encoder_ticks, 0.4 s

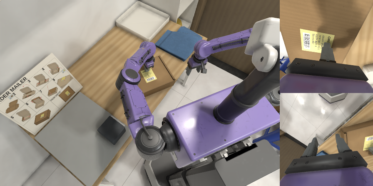R joints 113 52 47 120 -69 -73 87, 420 -208 932, 0 0 -100, 6 100 0, 60. L joints 84 1 61 48 -52 -77 -21, 591 24 851, 0 0 -100, 100 3 0, 0. Torso joints 821. Base. Camera -41 323 1867, 43 -16 -89, -38 -92 -1
3337,2636,2587,3417,1263,1215,3038,60,3007,2054,2747,2595,1451,1171,1808,0,821,0,0,2048

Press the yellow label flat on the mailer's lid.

3338,2635,2587,3419,1262,1214,3042,60,3093,2137,2738,2745,1465,1162,1853,20,821,0,0,2048
